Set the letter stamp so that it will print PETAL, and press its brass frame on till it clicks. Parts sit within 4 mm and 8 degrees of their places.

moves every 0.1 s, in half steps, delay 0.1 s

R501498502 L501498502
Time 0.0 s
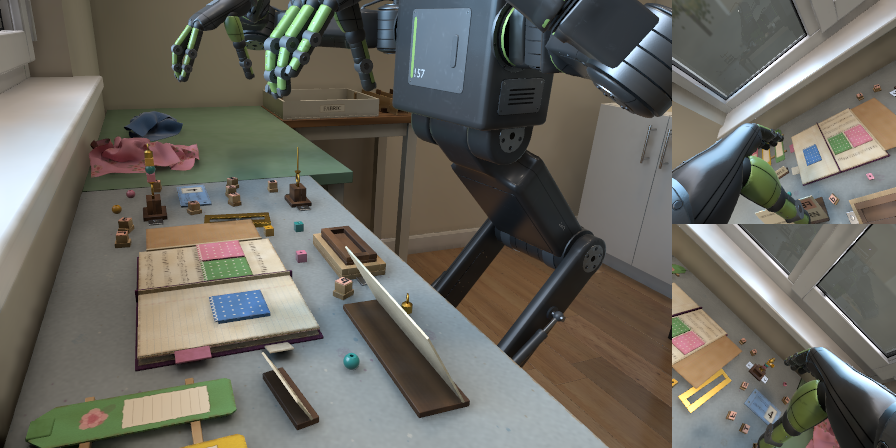C521 R449527480500600500413501452096t515488623i521606624m504606625r487607622l472604602e455507562 L496518394499600500588501548096t515512623i521394624m504394625r487393622l472396602e578511382

Rm500498500
Ri498500500m500481499r500489501l500498501
Ri496500500m500456485r500458494l502476507
Ri495500500m502444462r502436467l506446496
Ri496500500m502457456r503447447l507438468
Rm502480467r502475452l504460454
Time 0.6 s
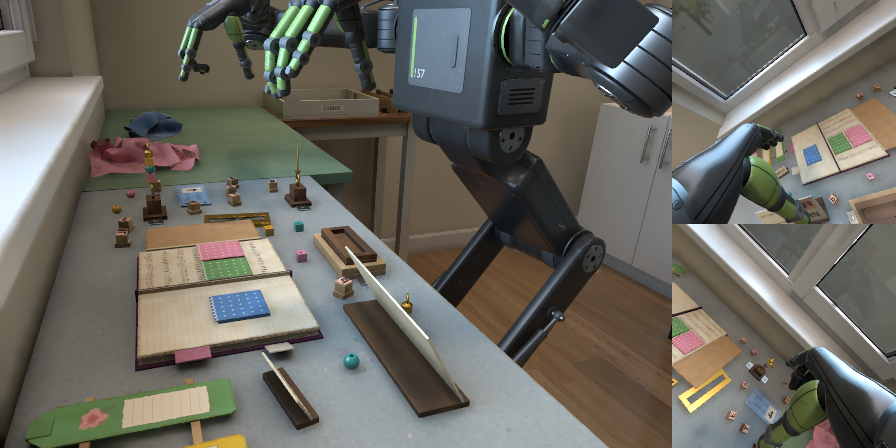C521 R449527480501600500413501452077t515488623i517605624m505554601r488552605l476565606e455507562 L496518394499600500588501548096t515512623i521394624m504394625r487393622l472396602e578511382

hold
Rm500498493l501500485
Rm500500495r500500498l501500497
Rl501500498 Lm500502500
Rr500500499 Li498500500m500519499r500511501l500502501
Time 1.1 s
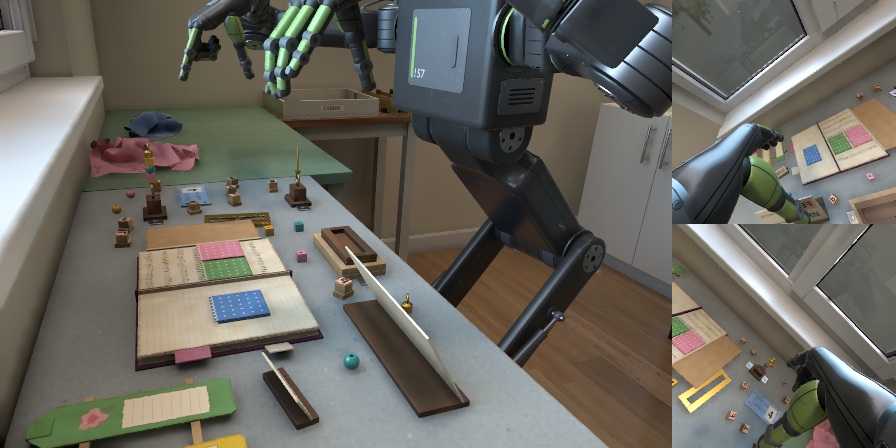C521 R449527480501600500413501452071t515488623i515605624m506543575r490540567l479539563e455507562 L496518394499600500588501548096t515512623i521394624m504394625r487393622l472396602e578511382

Rl500500498 Li496500500m500544485r500542494l502524507
Rl500500498 Li495500500m501556462r502564467l506554496
Lm502543456r503553448l507562468
Li498500500m502520467r502525452l504540454
Lm501505486l502514464
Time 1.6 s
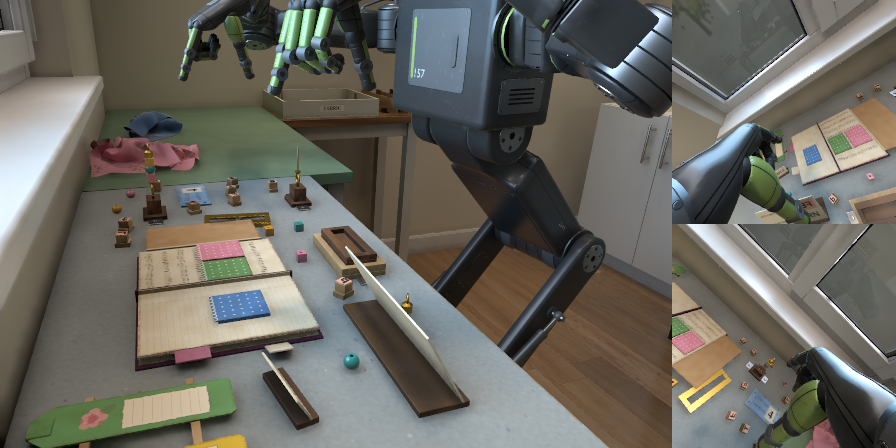C521 R449527480501600500413501452072t515488623i515605624m506543574r490540566l478539560e455507562 L496518394499600500588501548072t515512623i516396624m505454586r490460582l478458588e578511382

Lm501501493
Lm500500495r500500498l501500497
Lr500500499l501500498 B502504498
Ll501500498 B507513493
B514526486
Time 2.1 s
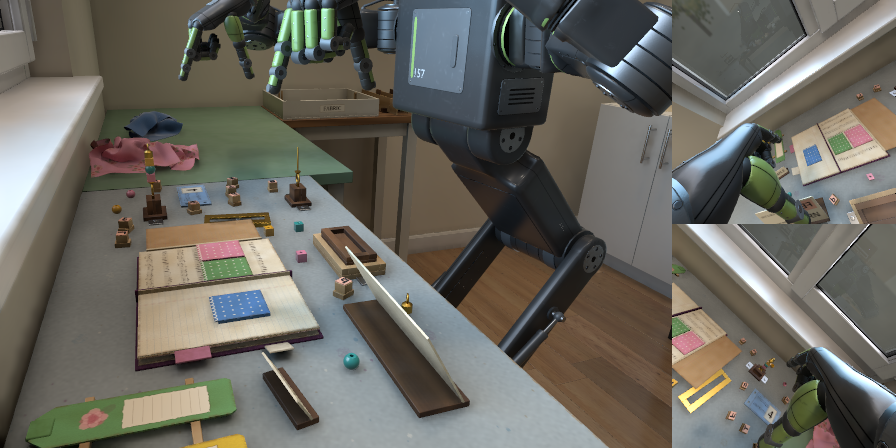C521 R449526480501600500412501452072t515488623i515605624m506543574r490540566l478539560e455507562 L495518394499600500588501548072t515512623i516395624m506457574r490460567l479462563e578511382

Ll500500498 B520538480
B525546476
B527550474
Ll500499499 B528551473
B526548475
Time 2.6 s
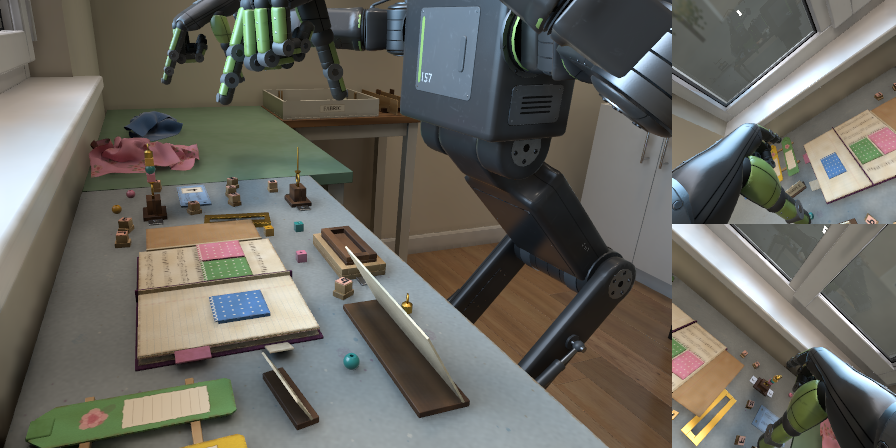C521 R446527463501600501409501460072t515488623i515605624m506543574r490540566l478539560e459507546 L485519373499600500592501540072t515512623i516395624m506457574r490460566l479462561e567511358

B523542478
B518533482
L503494510 B512522488
hold
hold
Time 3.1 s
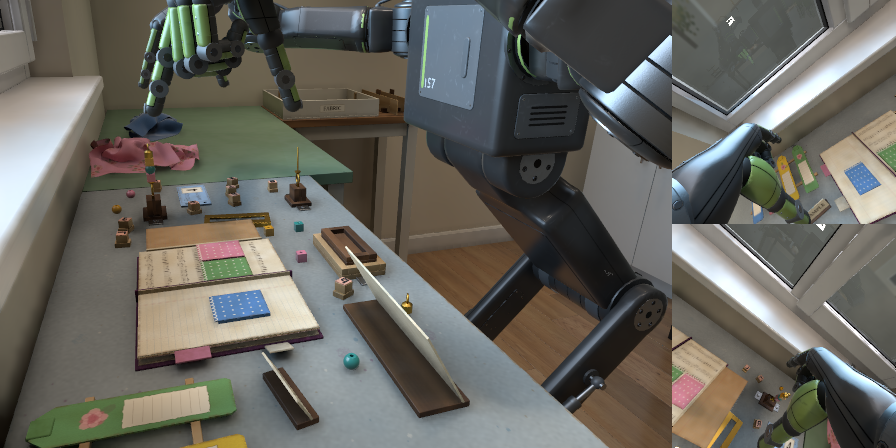C521 R442527450501600501406501466072t515488623i515605624m506543574r490540566l478539560e461507532 L475519358499600501594500534072t515512623i516395624m506457574r490460566l478461560e554511335

hold
hold
hold
hold
hold
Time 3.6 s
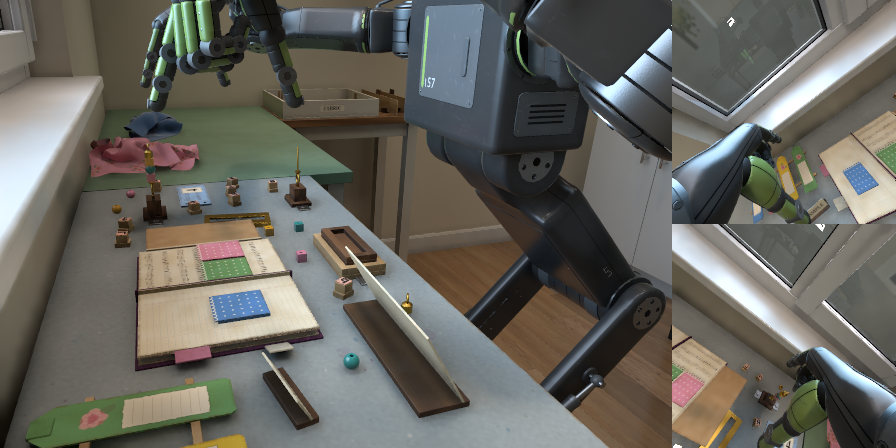C521 R442527451501600500406501466072t515488623i515605624m506543574r490540566l478539560e461507531 L475518359499600500594501534072t515512623i516395624m506457574r490460566l478461560e555511335

hold
hold
hold
R515508489500496500500t500504501i500492501
R531518473500492500500t500512501i500483501
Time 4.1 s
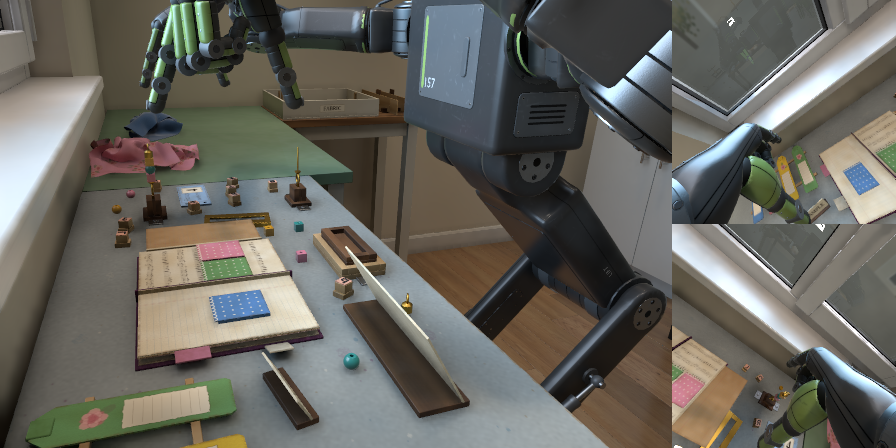C521 R443527451501600500406501466071t515488623i515605624m506543574r490540566l478539560e461507531 L475518359499600500594501534072t515512623i516395624m506457574r490460566l478461560e555511335

R547530457500490500500t500511501i500484501
R561538447500486500500t500513500i500487500
R572546437500484500500t500512500i500486500
R577550431498482501500t500513500i500487500
R578554431498480501500t500513500i500489500
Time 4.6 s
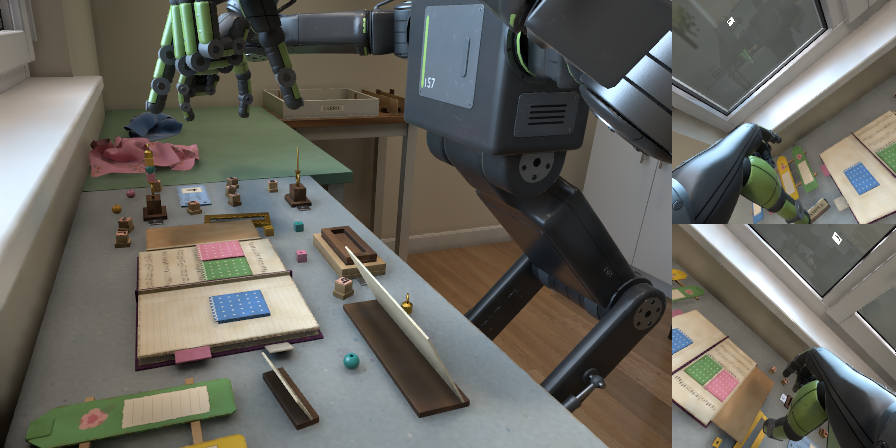C521 R458537436500600501411501454041t515506624i515581625m506543574r490540566l478539560e460511521 L475518359499600500594501534072t515512623i516395624m506457574r490460566l478461560e555511335

R580554430500480500500t500511500i500495500e506534422
R580554430500482500500t500504500i500495500l501500499
R578554431498482501500t501522496i502476494m500500498r500501498l501500498e513514424
R578554431498482501500t500503500i500499500m500500501r501500500l501500500e515502428
R578554431500480500500t500505500i500498500m500500501
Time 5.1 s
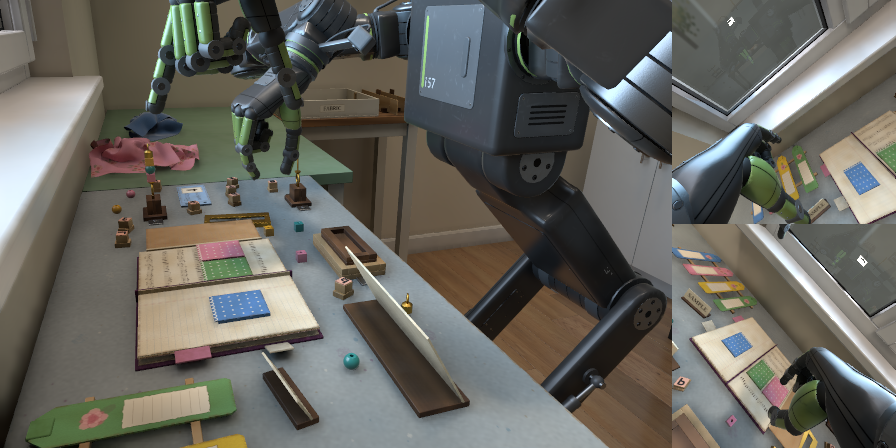C521 R480553416500600500421500439012t516525623i516562623m506543573r490540565l479539559e461517500 L475518359499600500594501534072t515512623i516395624m506457574r490460566l478461560e555511335

R577558433500480500500t499493502i498513503r500500501l500500501
R576558436498482501500
R564550444497484499500t500497500
R549542457497488499500i500502500
R534532474498492501500e520524472
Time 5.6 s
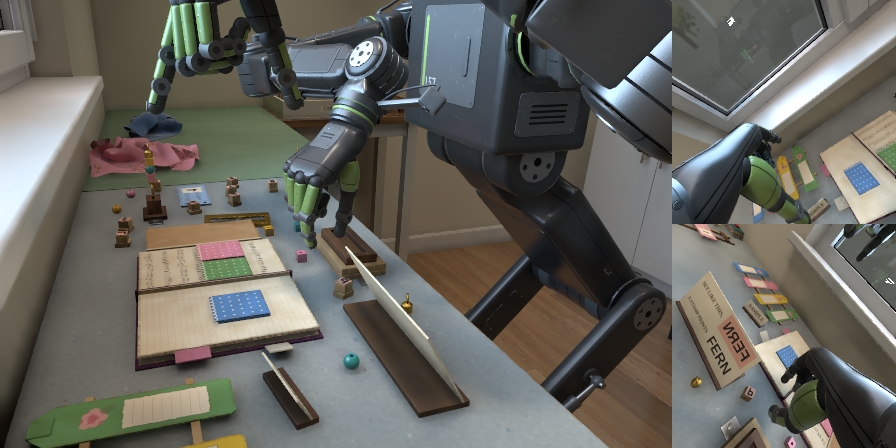C521 R499568398500600500433500426021t515521625i515572626m506543574r490540566l479539560e469523480 L475518359499600500594501534072t515512623i516395624m506457574r490460566l478461560e554511335

R520522485e518532484
R510512493e512526492
R504504499
R501502502500500500500
hold
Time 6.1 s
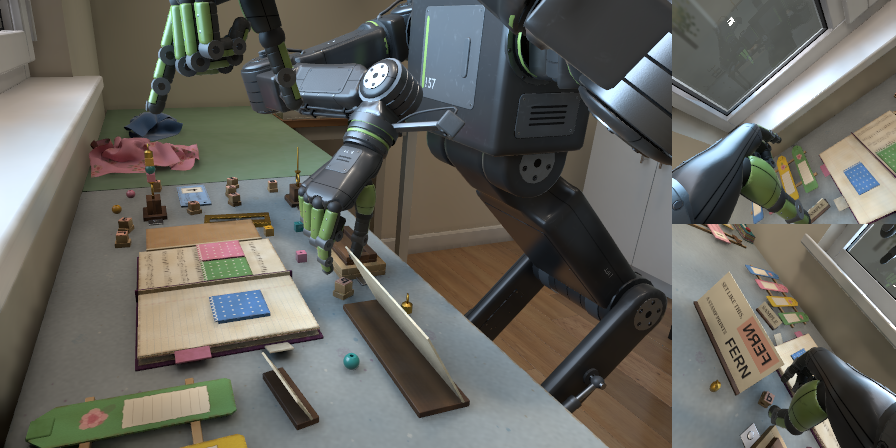C521 R503573395500600500435500424022t515521624i515573625m506543574r490540566l479539560e473529476 L475518359499600500594501534072t515512623i516395624m506457574r490460566l478461560e554511335

R501498504
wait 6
R501496504
hold
hold
hold
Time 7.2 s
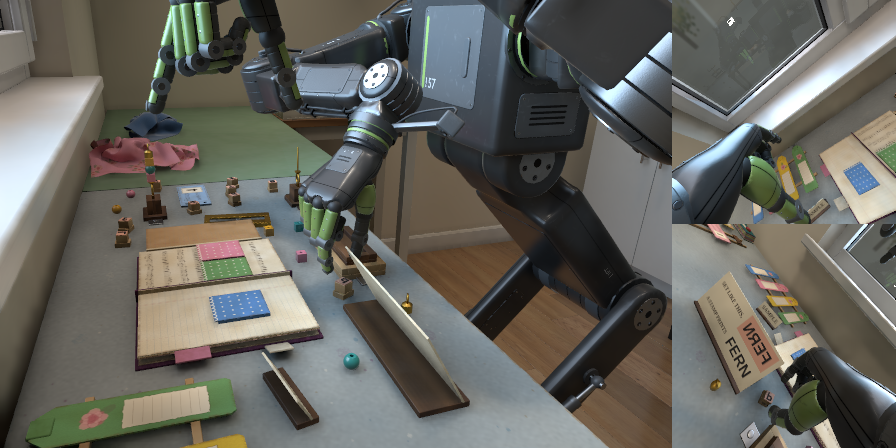C521 R503573395500600500435500424022t515521624i515573625m506543574r490540566l479539560e473529476 L475518359499600500594501534072t515512623i516395624m506457574r490460566l478461560e554511335

Rt500505499i500495499l500500499
R503502503500498500500t501517497i502483496m500500497r500500498l500500498
R505506503500496500500t501508499i501492499m500500499r500500499l500500499
R507510502t501519495i502482495m500500497r500500497l500500498
R504510501500498500500t499491502i498509502m500500502r500500501l500500501
R503508501t499490502
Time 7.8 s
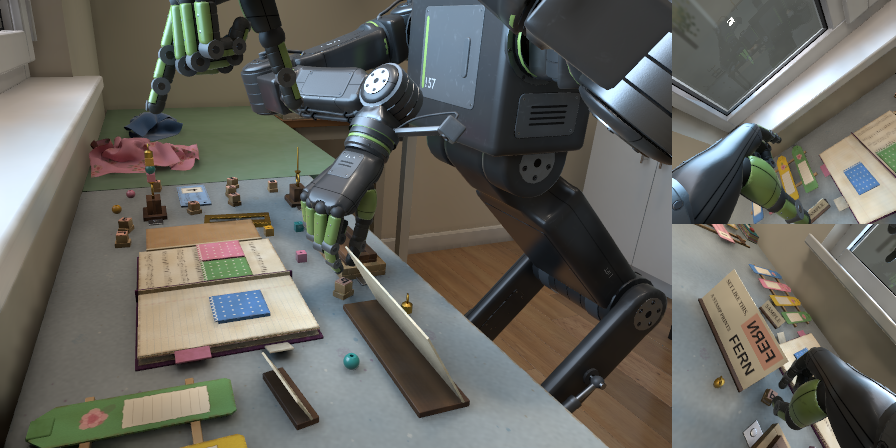C521 R504575395500600500436500423000t516536621i517557622m506543572r490540564l478539558e473529476 L475518359499600500594501534072t515512623i516395624m506457574r490460566l478461560e554511335

R501508502
R501510502
R501510504
R501508504i500501500
R501508502
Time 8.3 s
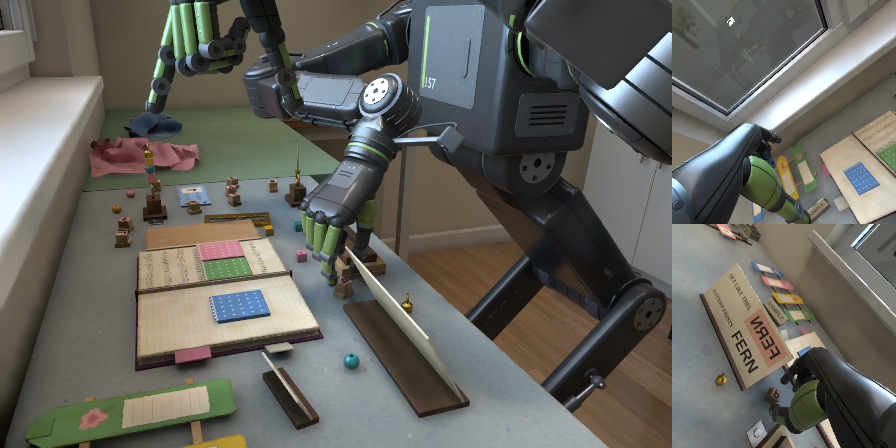C521 R504578395500600500436500423018t515523624i515570625m506543574r490540566l478539560e473530476 L475518359499600500594501534072t515512623i516395624m506457574r490460566l478461560e554511335

R501510502
R501510502
R501508502
R501508502
R501508502
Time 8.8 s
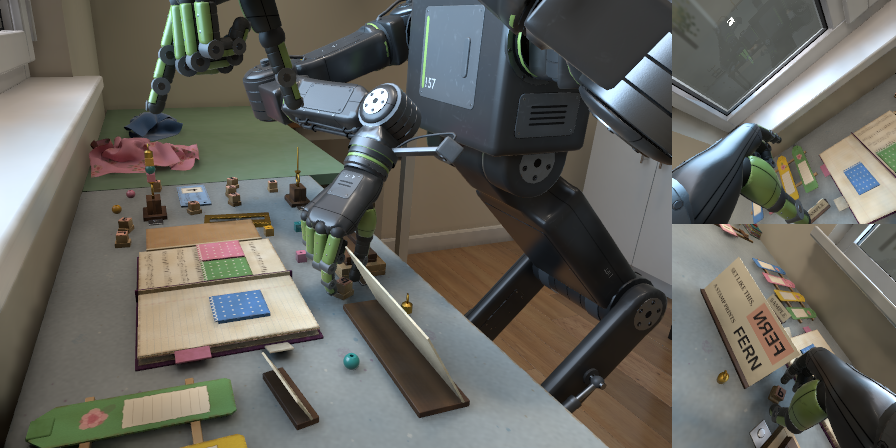C521 R504581395500600500436500423019t515523624i515570625m506543574r490540566l478539560e474532477 L475518359499600500594501534072t515512623i516395624m506457574r490460566l478461560e554511335

R501508504
R501506504e505516503
R503506501e508524504
R501506502e509524503
R501498502e499496498
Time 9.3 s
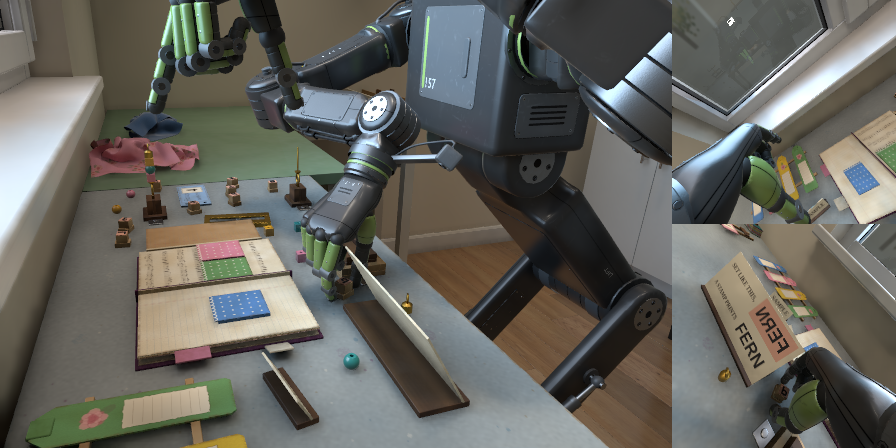C521 R504583395500600500436500423019t514523624i515570625m506543574r490540566l478539560e475535477 L475518359499600500594501534072t515512623i516395624m506457574r490460566l478461560e554511335

hold
hold
hold
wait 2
R501494502t500505500i500496500
R499488503
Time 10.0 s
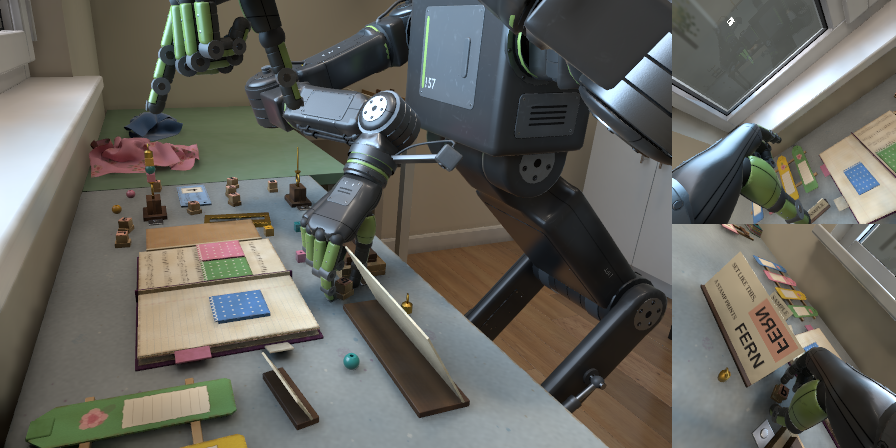C521 R504583395500600500436500423018t515523624i515571625m506543574r490540566l478539560e474535477 L475518359499600500594501534072t515512623i516395624m506457574r490460566l478461560e554511335

R499486503i500496500
R499490503t500504500i500496500
Rt500503500i500496500
Rt500503500i500496500
Rt500503500i500495500
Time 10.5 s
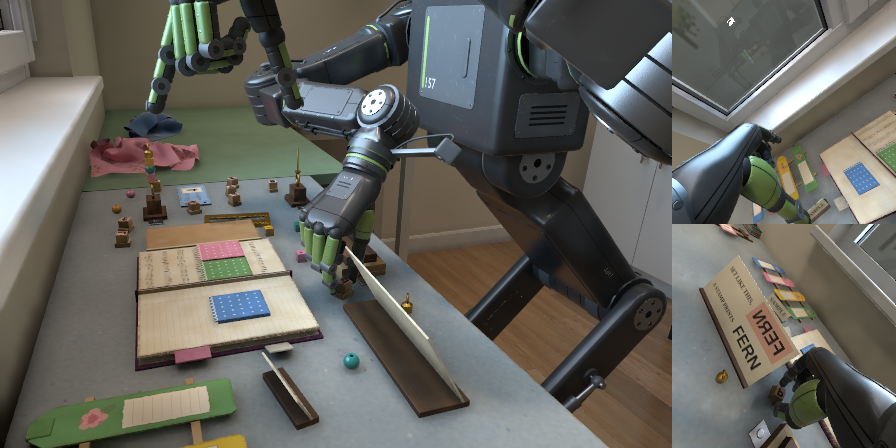C521 R504581395500600500436500423009t515530624i515565625m506543574r490540566l478539560e474534477 L475518359499600500594501534072t515512623i516395624m506457574r490460566l478461560e554511335

Rt500503500i500495500
Rt500504500i500495500
Rt500501500i500499500
Rt501504499i501495499m500500499
R501498502t501509497i502490496m500500497r500500497l501500498
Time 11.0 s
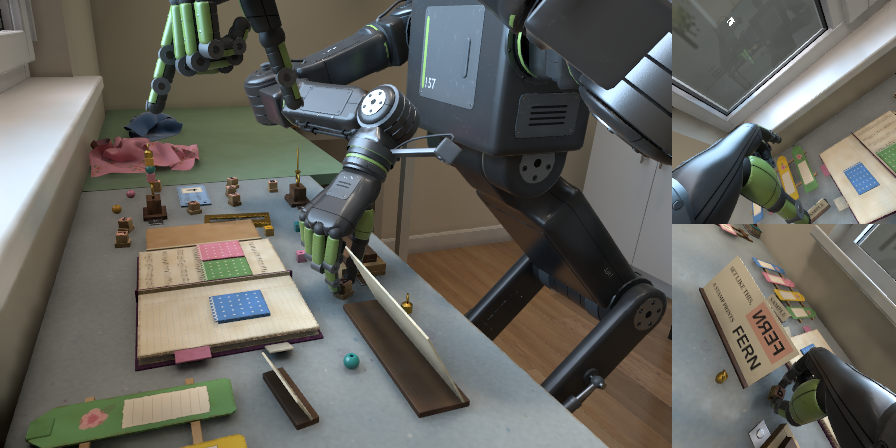C521 R504581395500600500436500423005t515532625i515561626m506543574r490540566l478539560e474534477 L475518359499600500594501534072t515512623i516395624m506457574r490460566l478461560e554511335

Rt501513496i502486495
R501496502i502488495m500500497r500500497l501501497
R501488502t501514496i502488496m500500497r500500497l501501497
R501478504m500500497r500500497
R503464516500504500500m500500497r500500497l500500498
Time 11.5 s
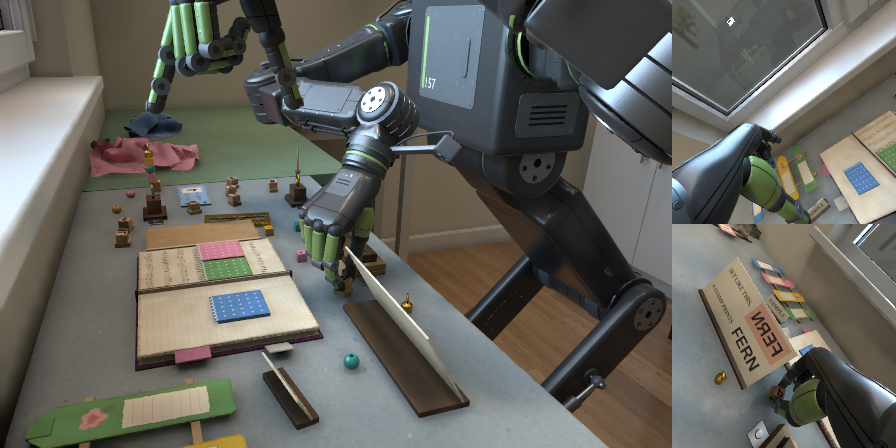C521 R504580395500600500436500423003t515533624i516559625m506544570r490540562l479540556e474533477 L475518359499600500594501534072t515512623i516395624m506457574r490460566l478461560e554511335

R504452530499508498500t502513496m500500497r500500497l500500498
R502452546499526498500
R503460554501546497500m500500497r500501497l500501498e495472491
R503468549501558497500e500446473
R503478541503564497500m500500497l500501498e505442465
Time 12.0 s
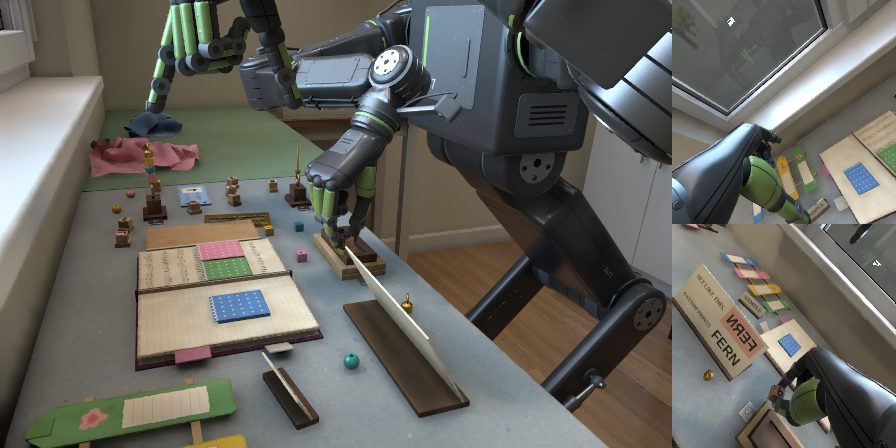C521 R504569405502600500419501441003t515533624i516559625m506544566r490541558l479540553e472528478 L475518359499600500594501534072t515512623i516395624m506457574r490460566l478461560e554511335

R503486535503566497500e511446463
R502490531503566497500m500501498r499501499l500501499e514446464
R500492527501566497500e515452468
R500492525501566497500e516464472
R501494523501566496500r500502499e515468476
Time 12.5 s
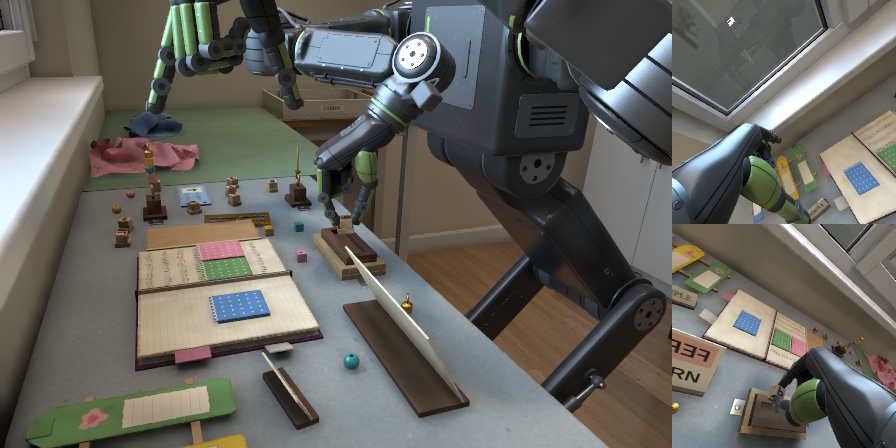C521 R504566413505600499400505500003t515534624i516559625m506545563r490542556l478542551e474513469 L475518359499600500594501534072t515512623i516395624m506457574r490460566l478461560e554511335

R503494522501566496500e514466479
R502494520499566496500e510472484
R502496520499566496500e507482489
R500498521499566496500e504490494 Le506494498
R500498519499566496500e502500499
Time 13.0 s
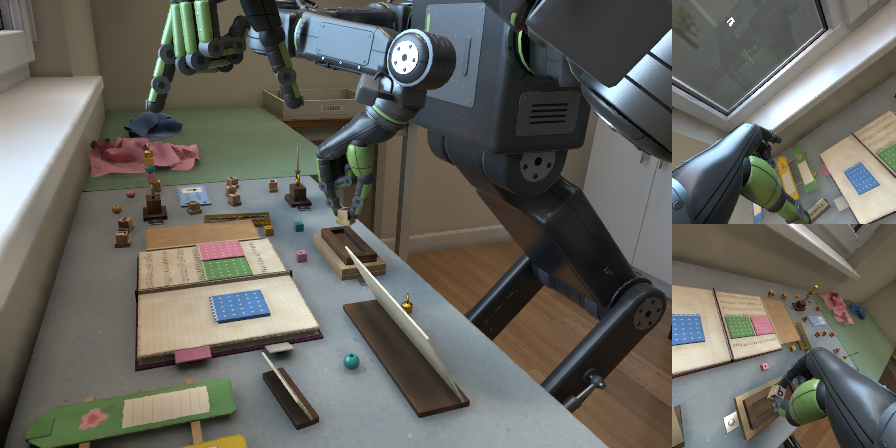C521 R505565419506600495420508559003t515534624i516559625m506545563r490543556l478542551e477505465 L475518359499600500594501534072t515512623i516395624m506457574r490460566l478461560e554510335

R501496516497564497500e499506503 Le498508501
R501496516497564499500e494508506
R502500518497566499500e492500509
R501500516497566499500e491488511 Le504496499
R503500516497564499500e488496516
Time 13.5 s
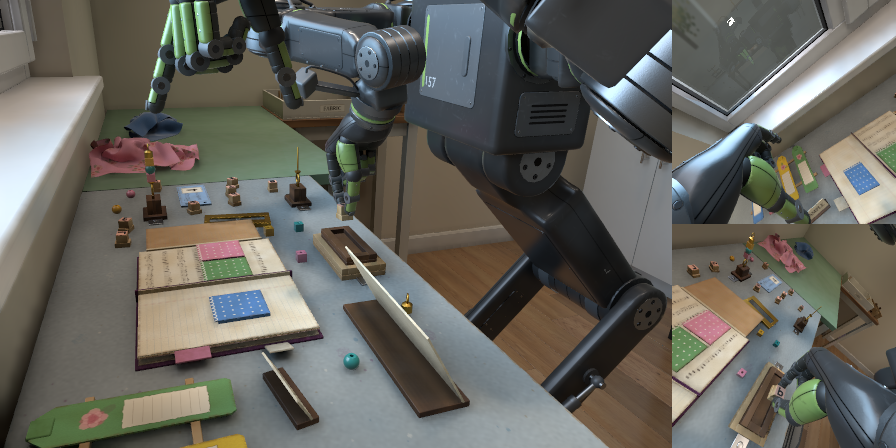C521 R505565423503599490470511595003t515534624i516559625m506545563r490543556l478542551e475506466 L475518359499600500594501534072t515512623i516395624m506457574r490460566l478461560e554511335

R503500516496564499500
R502500514496566499500
R501500515496566499500
R502502512496564499500
R502502512498564501500
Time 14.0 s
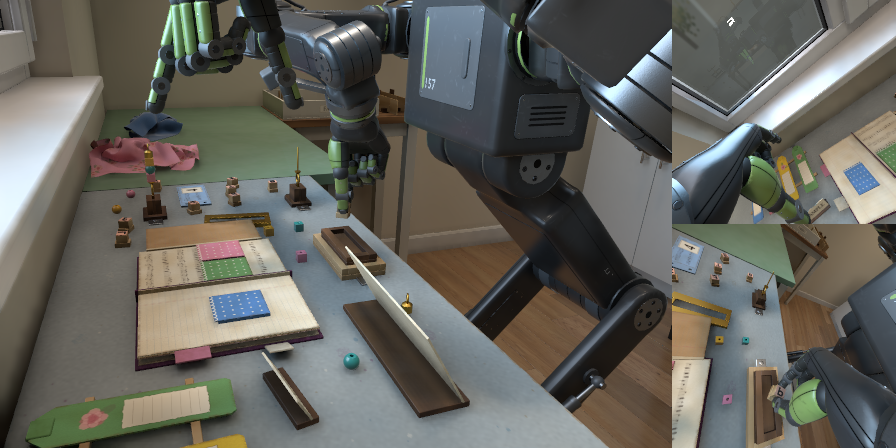C521 R505566426496599486532514594003t515534624i516559625m506545563r490543556l478542551e471507473 L475518359499600500594501534072t515512623i516395624m506457574r490460566l478461560e554511335

R504502511498566501500
R504504511496566501500
R502504512496564501500
R501504508497564503500e483518543
R502506506499554503500e489520531
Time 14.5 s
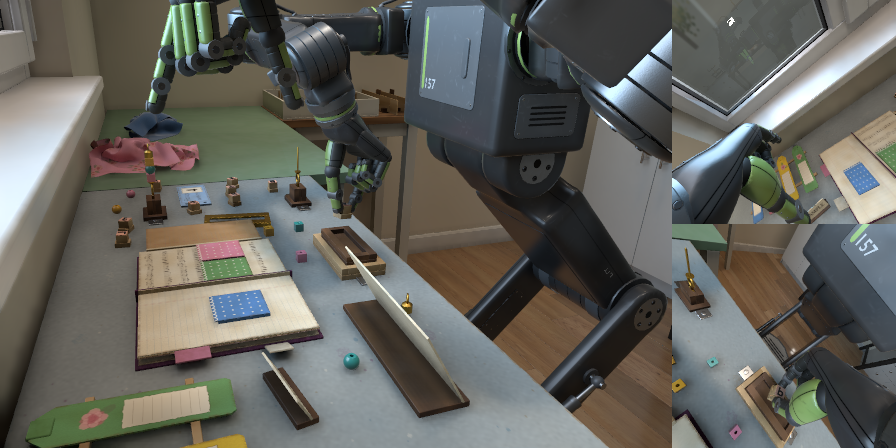C521 R505567429487599490580517557003t515534624i516559625m506545563r490543556l478542551e466509483 L475518359499600500594501534072t515512623i516395624m506457574r490460566l478461560e555511335

R502506506498544501500
R502506506498528501500t503513496
R502508506500516500500
R501508504500508500500
R501506504
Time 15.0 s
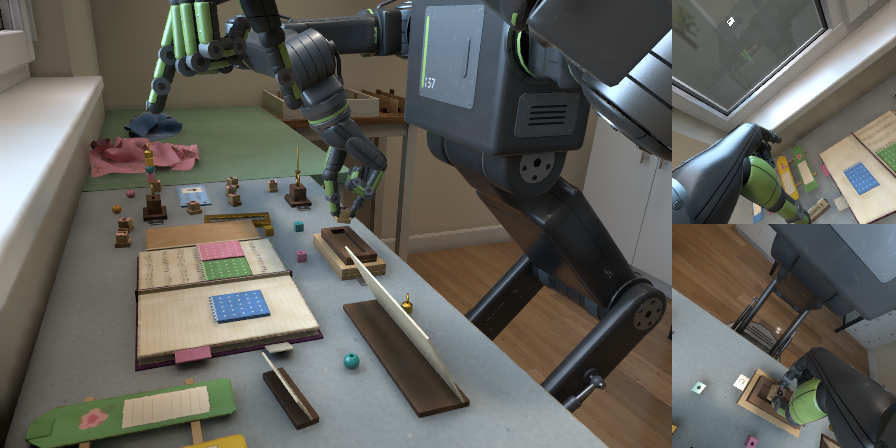C521 R505570430483598494594518530003t516533624i516559625m506545563r490543556l478542551e463512490 L475518359499600500594501534072t515512623i516395624m506457574r490460566l478461560e555510334

hold
hold
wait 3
R499500503501494502500
R499504503501484504500
R499508504501484504500
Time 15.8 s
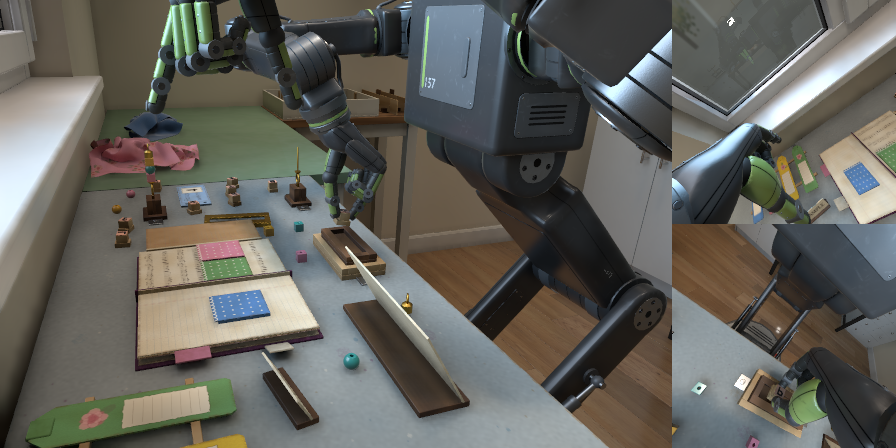C521 R505570430483598494593518531003t516533624i516559625m506545563r490543556l478542551e463513490 L475518359499600500594501534072t515512623i516395624m506457574r490460566l478461560e555510334

R499510504
R499510504
R499510504
R501508504
R504506505
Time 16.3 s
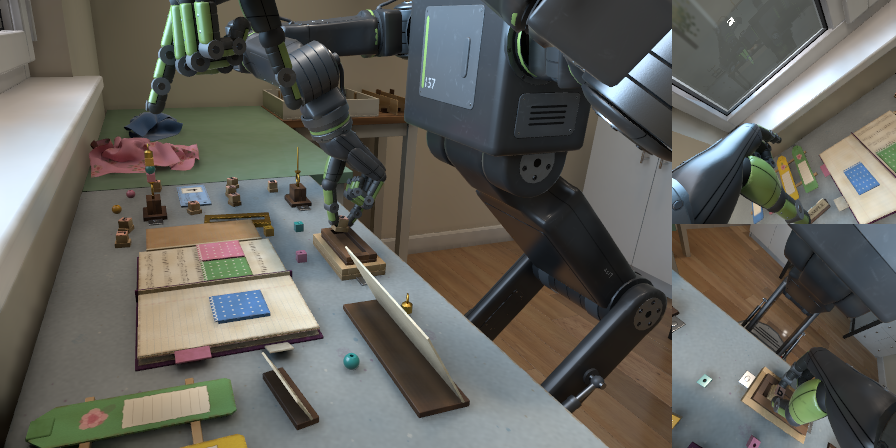C521 R504573430482598493590520538003t516533624i516559625m506545563r490543556l478542551e464514489 L475518359499600500594501534072t515512623i516395624m506457574r490460566l478461560e555510334

hold
R501500504502498493500
R499500503505498484500
R495502504506500479500
R489504506507500477500
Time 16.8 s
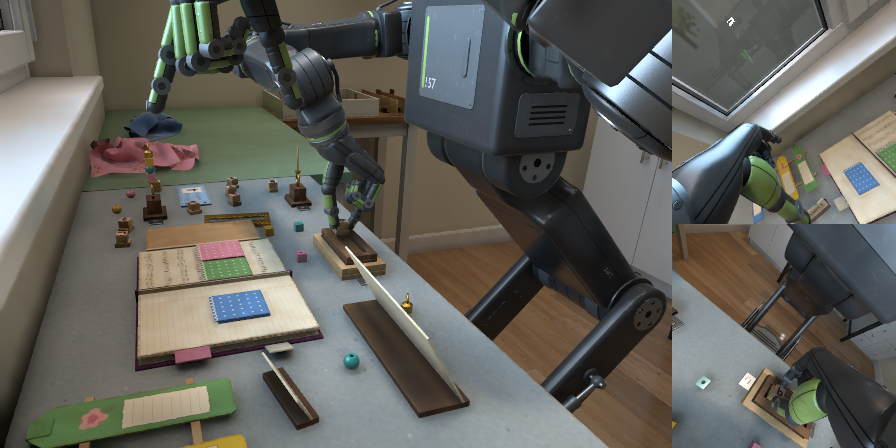C521 R505575431488599495591513539003t517533624i516559625m506545563r490543556l478542551e464516489 L475518359499600500594501534072t515512623i516395624m506457574r490460566l478461560e555510334

R492504507506500481500t500513496
R496502506503500491500
R497502505501500497500
R499506503
R501506502
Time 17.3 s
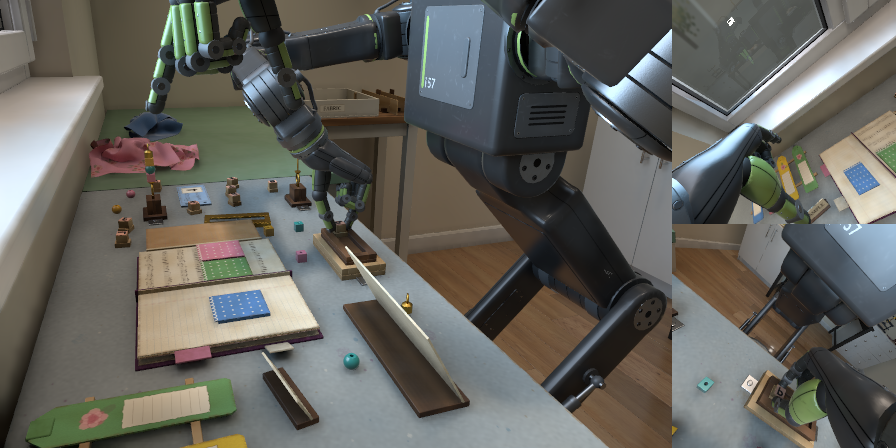C521 R503576432501600499592499539003t516533624i516559625m506545563r490543556l478542551e464520491 L475518359499600500594501534072t515512623i516395624m506457574r490460566l478461560e555510334

R501498504
hold
hold
hold
hold
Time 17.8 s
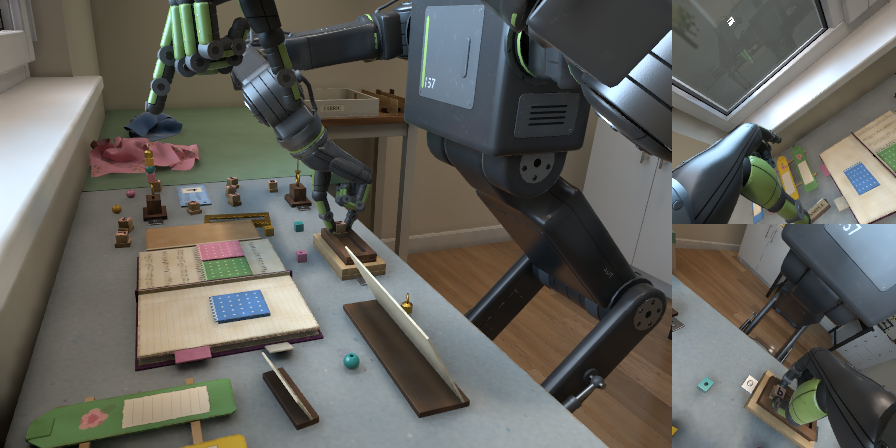C521 R503576432501600499592499539003t516533624i516559625m506545563r490543556l478542551e464520491 L475519359499600500594501534072t515512623i516395624m506457574r490460566l478461560e555510334

hold
Rt501509497i501491497
R499498504t500503499i500497499
Rt500499500i500501500
R501496502t500497500i500503500
Rt500495500i500506500m500500501
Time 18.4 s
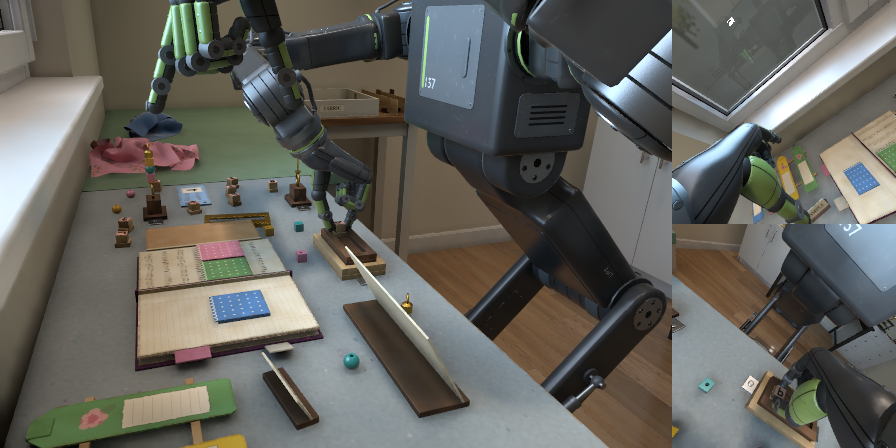C521 R503576432501600499592499539005t516532624i516560625m506545563r490543556l478542551e464520491 L475518359499600500594501534072t515512623i516395624m506457574r490460566l478461560e555510334

Rt500487500i500513500m500499505r500499502l500500503
R501490502t500490500i500511500m500499504r500498506l501498505
R499480504m500499507r500498504l501497505
R494466514500494500500i500501500m500500506r500498506l501498504
R484460528500484500500m500500506r500499505l500500502
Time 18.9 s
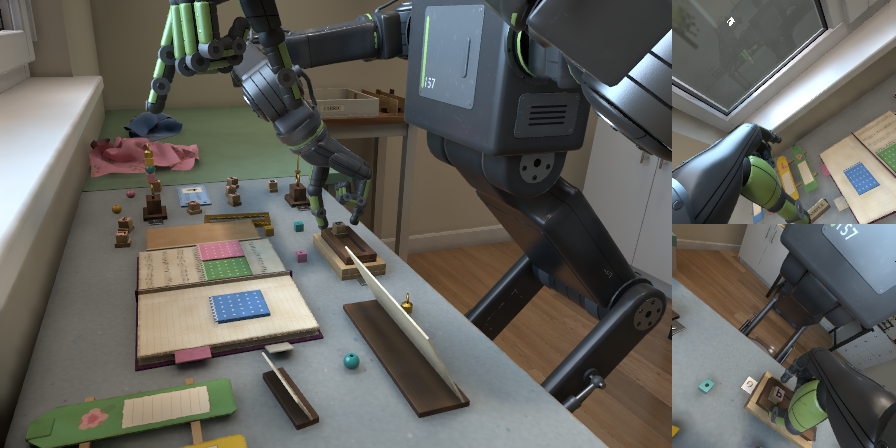C521 R503574432501600499592499539022t515521624i516573625m506544568r490541560l479540555e464519491 L475518359499600500594501534072t515512623i516395624m506457574r490460566l478461560e555510334

R467464548500466500500r500499505l500500502
R453470568500450500500i499500500r500500502l500500502
R444478581500440500500r500500501e488454535
R438484587501434502500e490424539 Le504494499
R437488590503432501500e494414540
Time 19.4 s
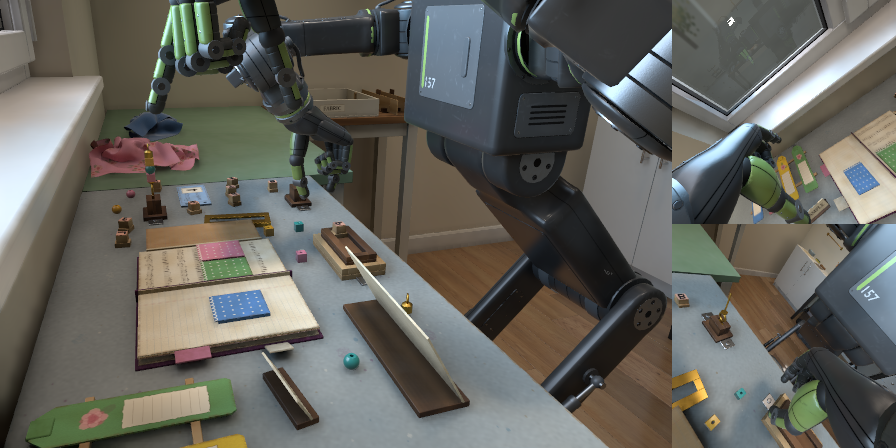C521 R493565446501600499572500569023t515520624i515573625m506543574r490540565l478539559e461511498 L475518359499600500594501534072t515512623i516395624m506457574r490460566l478461560e555510334

R437492592503430501500e500416546 Le495508504
R437494592501432502500e506418551
R435498592501432502500e510424558
R435502592501432502500e510450570
R435504592503432501500e509478581
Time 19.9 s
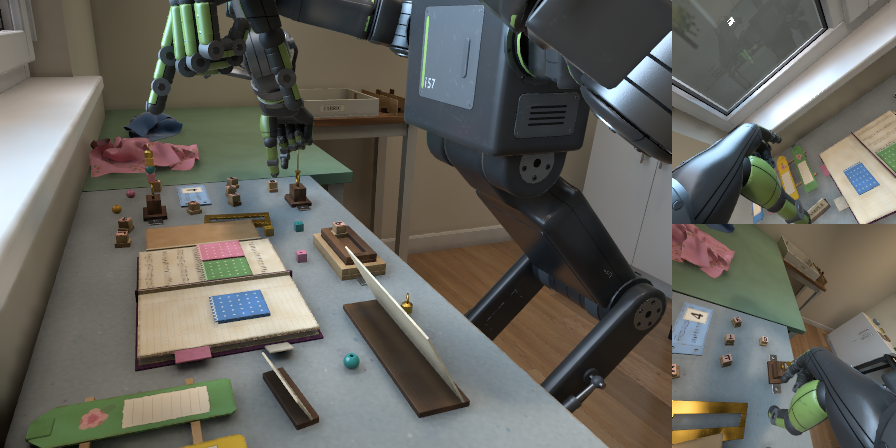C521 R475563471501600500516500599023t515520624i515573625m506543574r490540566l478539559e461488513 L475518359499600500594501534072t515512623i516395624m506457574r490460566l478461560e555511335

R435508592503432501500e512494597
R433512593501432502500e522496606
R435520592501432502500e531512620
R440526589501432502500
R452530572501442502500
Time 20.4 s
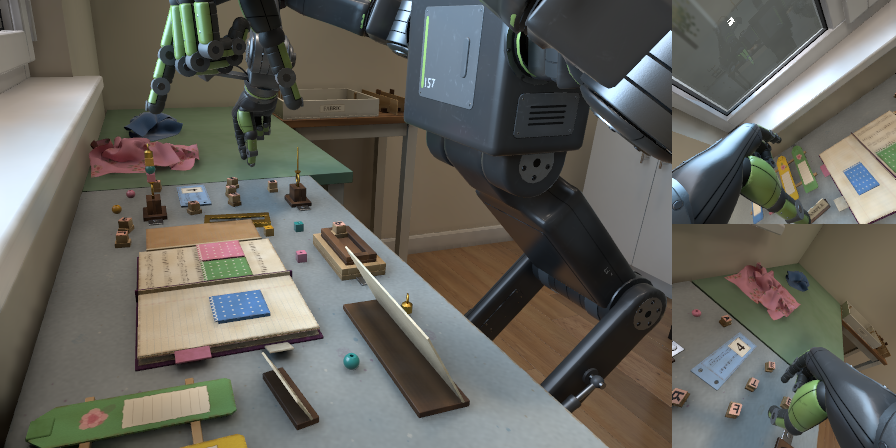C521 R457567496501600500453500588023t515520624i515573625m506543574r490540566l478539559e467486541 L475518359499600500594501534072t515512623i516395624m506457574r490460566l478461560e555511334

R465532553501454502500e538542586
R475530533501470502500e528552560
R487528519501484502500e516540537
R496518508501492502500
R499508503
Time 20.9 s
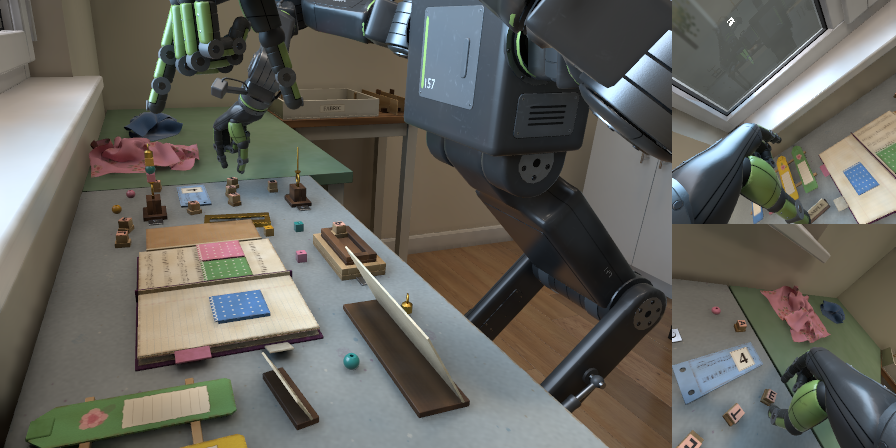C521 R448575509501600501424500565023t515520624i515573625m506543574r490540566l478539559e476497562 L475518359499600500594501534072t515512623i516395624m506457574r490460566l478461560e555511335

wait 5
R502498499
hold
R502498499
hold
hold
R504508499498500501500t500505500i500495500
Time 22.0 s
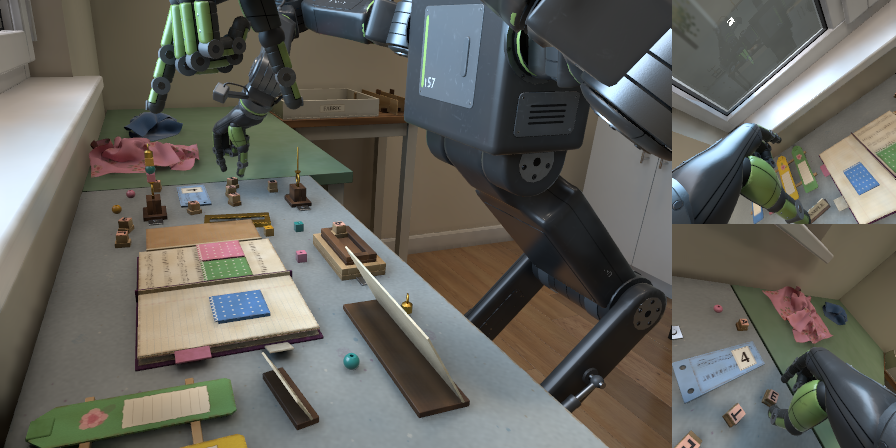C521 R448576509500600501423500564023t515520624i515573625m506543574r490540566l478539559e476497562 L475518359499600500594501534072t515512623i516395624m506457574r490460566l478461560e555511335

R504516499
R504518499i500495500
R502516499t499504500i500495500e497518499
R501510502i500495500e501520504
R501504504t499503500i500495500e502512508
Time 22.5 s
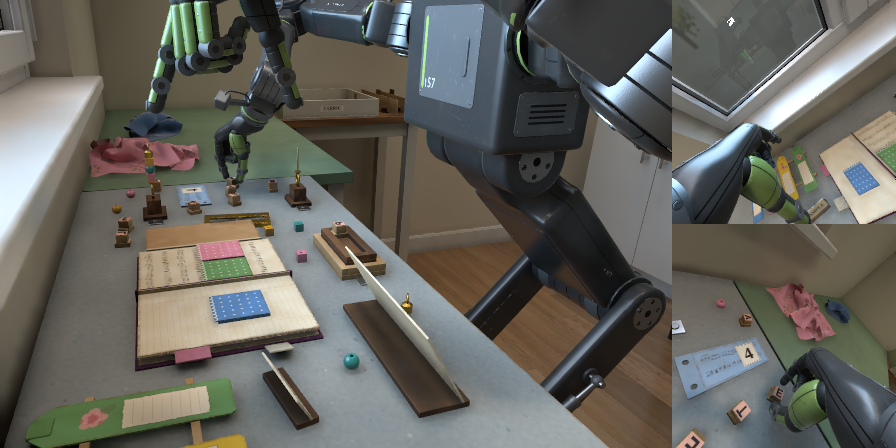C521 R448580508500600500423500564015t515525624i515568625m506543574r490540566l478539559e475500561 L475518359499600500594501534072t515512623i516395624m506457574r490460566l478461560e555511335

Rt500504500i500494500e501504504
Rt500504500i500494500
R502500499t501504500i501494500
Rt500504500i501494500
Rt500501500i500497499
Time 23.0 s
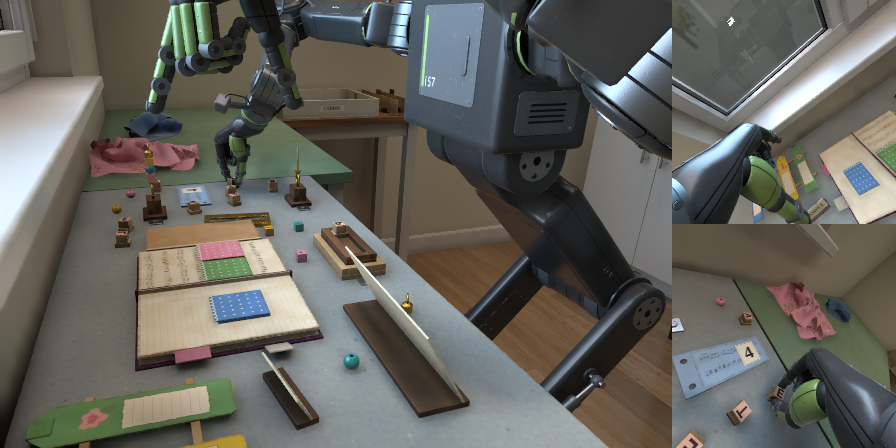C521 R448581509500600500423500564006t515530624i516560626m506544574r490540566l478539559e475502562 L475518359499600500594501534072t515512623i516395624m506457574r490460566l478461560e555510334

Rt500506498i501493497m500500499r500500499l501500499
Rt501512496i502488495m500500497r500500497l501500497
R502496499t501514495i502487495
R502490499t502514496m500500497r500500497
R502480499m500500497r500500497l500500498
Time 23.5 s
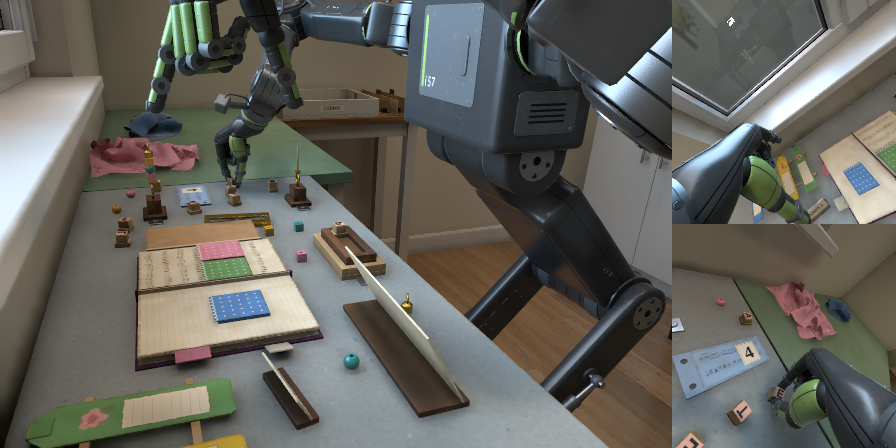C521 R448581508500600500423500564004t515531624i516557625m507544571r490540563l479539557e475502562 L475518359499600500594501534072t515512623i516395624m506457574r490460566l478461560e555510334

R506464494500508500500m500500497l500500498
R514450485497520499500m500500497r500500497l500501498
R526448464497534497500e473470456
R540452447497548497500m500500497r500501497l500501498e459468425
R551456429497556497500e454466403
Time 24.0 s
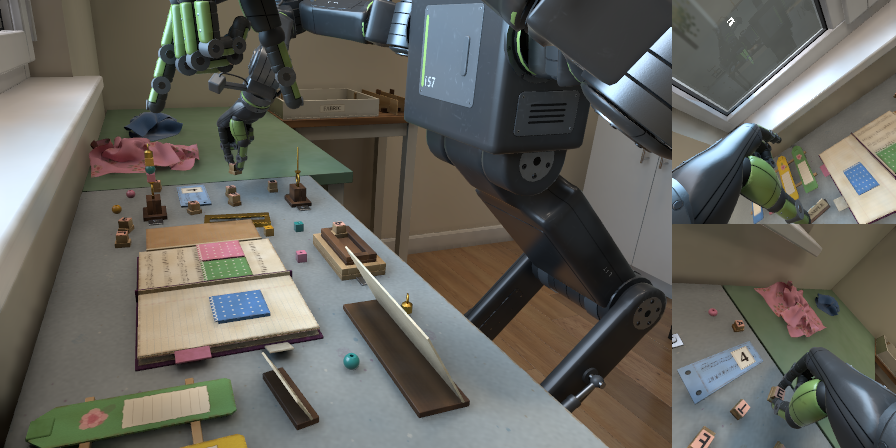C521 R451572504501600498434502575004t515532624i516557625m507544568r490540560l479540554e473497558 L475518360499600500594501534072t515512623i516395624m506457574r490460566l478461560e555511335

R558466420494560496500e461452386
R563474415494562496500m500500497r500501498l500501498e471446383
R563480416495562497500e479466391
R563488416495562497500e484490406
R563492416493564498500m500501499r499502499e489504415
